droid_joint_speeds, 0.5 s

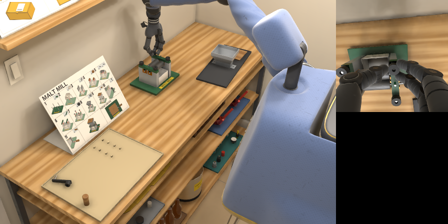R joints 112 36 -144 56 -64 37 -151, 949 -608 149, 0 0 -100, -17 -99 0, 15, tips 0 -19 176, 15 19 178, -15 18 178. Torso joints 666. Base. Camera -147 1031 1297, 41 -67 -63, -85 -53 1

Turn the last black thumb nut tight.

[-0.16, 0.08, 0.46, -0.14, -0.33, -0.29, 1.52, 1.00, 0.000, 0.012, -0.006, 0.000, -0.008, -0.005, 0.000, -0.008, -0.005, 0.000, 0.000, 0.000, 0.000]
